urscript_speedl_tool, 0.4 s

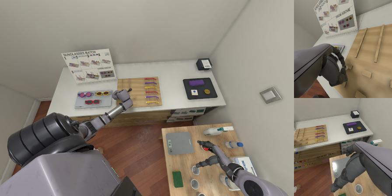R 268 583 -41, -57 82 -3, 44 34 83, 96, tips 15 -12 123, 26 105 124, 5 106 125, -16 106 122, -40 102 103. L -244 841 394, 1 100 0, 82 0 -57, 3, tips 15 -33 109, 22 -56 110, 5 -45 63, -12 -42 57, -28 -40 52. Base. Head 46 65. Camera 1727, 0 91 42, 100 0 0

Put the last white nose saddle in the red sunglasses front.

speedl(in_tool([0.000, 0.000, 0.000, 0.00, 0.00, 0.00]), a=5) # right
rq_move(0) # right
set_thumb([0.000, 0.000, 0.000]) # right
set_index([0.000, 0.000, 0.000]) # right
set_middle([0.000, 0.000, 0.000]) # right
set_ring([0.000, 0.000, 0.000]) # right
set_little([0.000, 0.000, 0.000]) # right
speedl(in_tool([-0.181, -0.228, 0.001, 0.00, 0.00, -1.08]), a=5) # left
rq_move(253) # left
set_thumb([0.000, 0.000, 0.000]) # left
set_index([0.000, 0.000, 0.000]) # left
set_middle([0.000, -0.001, 0.002]) # left
set_ring([0.000, 0.000, 0.000]) # left
set_little([0.000, 0.000, 0.000]) # left
set_base([0.000, 0.000, 0.000])
set_head([0.00, 0.00])
